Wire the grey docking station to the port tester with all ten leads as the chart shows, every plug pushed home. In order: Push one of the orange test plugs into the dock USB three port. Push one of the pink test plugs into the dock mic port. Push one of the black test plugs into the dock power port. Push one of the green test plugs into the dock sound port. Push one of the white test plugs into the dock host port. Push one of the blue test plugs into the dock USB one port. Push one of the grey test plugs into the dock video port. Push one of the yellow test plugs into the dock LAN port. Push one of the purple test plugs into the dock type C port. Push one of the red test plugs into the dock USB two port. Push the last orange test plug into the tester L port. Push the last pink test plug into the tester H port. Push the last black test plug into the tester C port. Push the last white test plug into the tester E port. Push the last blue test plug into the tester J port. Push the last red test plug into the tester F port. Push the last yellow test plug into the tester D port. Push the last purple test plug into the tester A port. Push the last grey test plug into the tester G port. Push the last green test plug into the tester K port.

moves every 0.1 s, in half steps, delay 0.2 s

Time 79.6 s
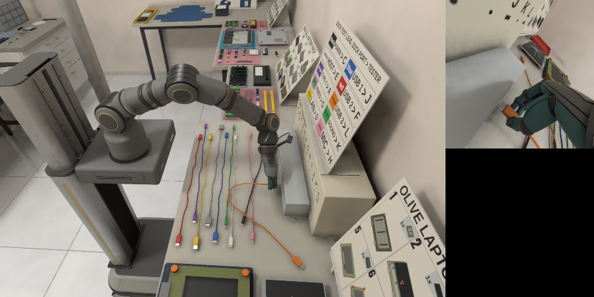C542 R539683403505600500492500400011t513523604i520547605m505546605e474590417

R506498494494516506500
R511498495
R514500496498508504500
R513500499
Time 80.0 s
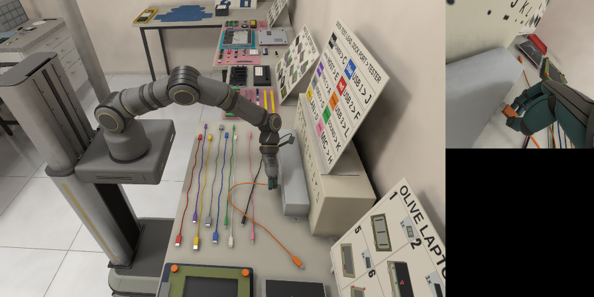C542 R540683402503600497486498401011t513523604i520547605m505546605e475592417

R512500500
R509498504500498500500
R507498507499496498500
R507500503501492497500
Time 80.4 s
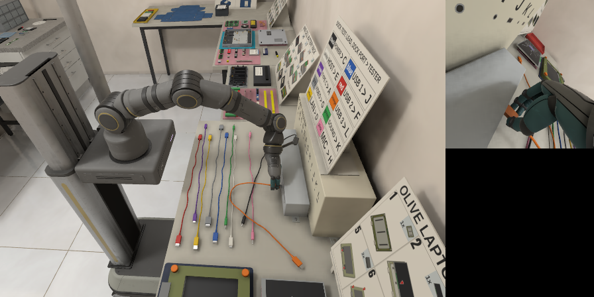C542 R542683402502600497484497401011t513523604i520547605m505546605e477595418

R507502496501490497500
R507502493501488497500
R510502494499490498500
hold
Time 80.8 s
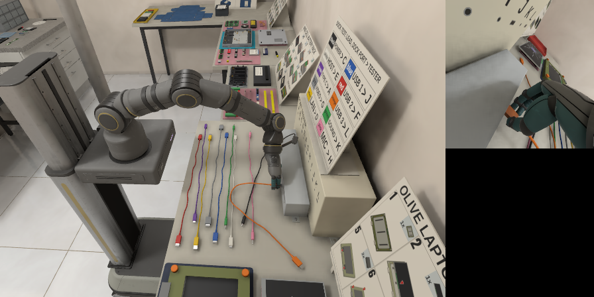C542 R542683402503600497489497401011t512523604i520546605m505546605e476595418

hold
R507500500t505520494i498491496m499489495
R506500501501498497500
hold
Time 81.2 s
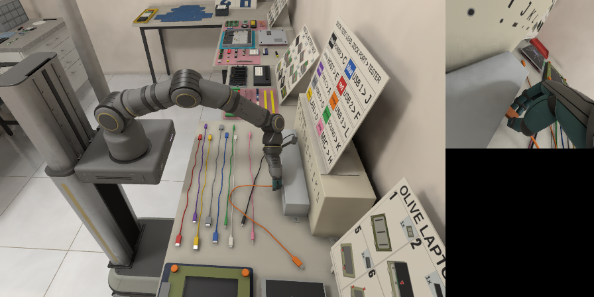C542 R543683402503600496492497400011t511523604i520546605m505546605e476595418

hold
hold
R509498499500502500500t505523492i498489496m500488494
R513498499501502497500t506529489i497487494m499485492
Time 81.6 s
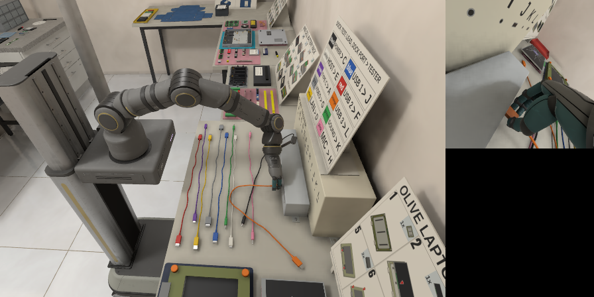C542 R543683402504600496492497400011t511523604i520546605m505546605e476594418

R516498499501504497500t506530488i497486494
R517500501500504496500t507530488m497484491
R518500503
R518500503
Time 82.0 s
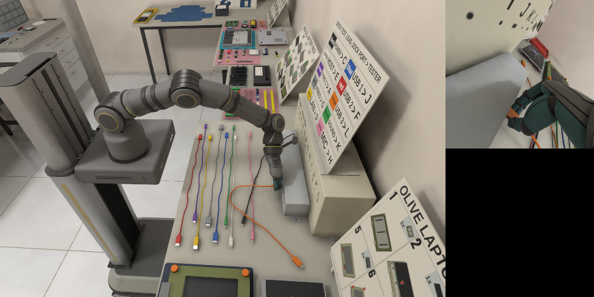C542 R543683401504600496490497401010t509523604i519546605m507546605e476595418

R520500501t511530488
R519502500
hold
Rt507529488m500485492
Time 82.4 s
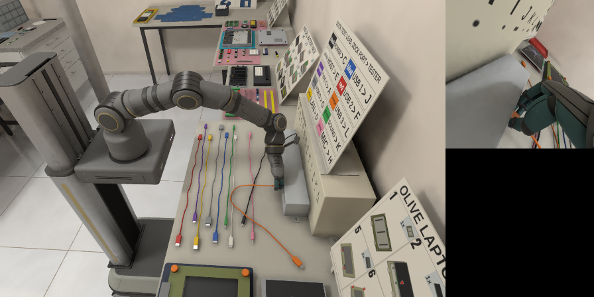C542 R545683402505600496489496401010t509523604i519546605m504546606e477596419

hold
hold
hold
R506500498501494502500
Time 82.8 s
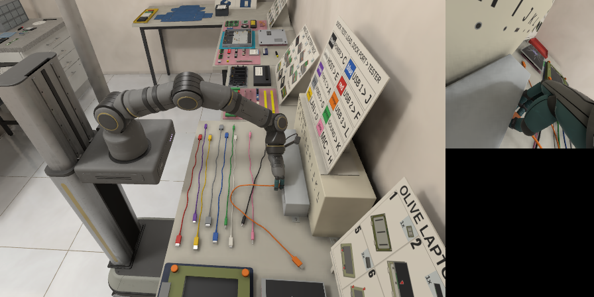C542 R545683402505600496489496401010t507524604i519546605m503546606e477597419

R500500496503488505500t506522492i498489495m501487493
R498500497t502508498i500496498m501496498
Rt499500500i500501500m501501500
Rt499500499i500502500m502502500
Rt499499499i500502500m500503500
